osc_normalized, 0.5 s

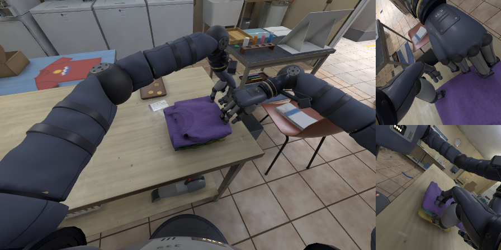R 467 -128 940, -13 40 -91, -29 86 42, 27, tips 15 26 124, 24 68 125, 6 68 125, -10 40 67, -21 39 60. L 574 -91 940, -11 31 -94, -30 90 33, 26, tips 15 -27 124, 24 -68 125, 6 -68 125, -10 -40 66, -21 -39 59. Base. Head 3 50. Camera 127 4 1312, 64 3 -77, 5 -100 0

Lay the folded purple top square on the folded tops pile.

[0.006, -0.029, 0.125, -0.165, -0.051, -0.002, 0.44, 0.000, 0.000, 0.000, 0.000, 0.000, 0.000, 0.000, 0.000, 0.000, 0.000, 0.000, 0.000, 0.000, 0.000, 0.000, 0.007, -0.017, 0.131, -0.158, -0.060, -0.001, 0.44, 0.001, 0.011, 0.000, 0.000, 0.000, 0.000, 0.000, 0.000, 0.000, 0.000, 0.000, 0.000, 0.000, 0.000, 0.000, 0.000, 0.000, 0.000, 0.000, 0.000]
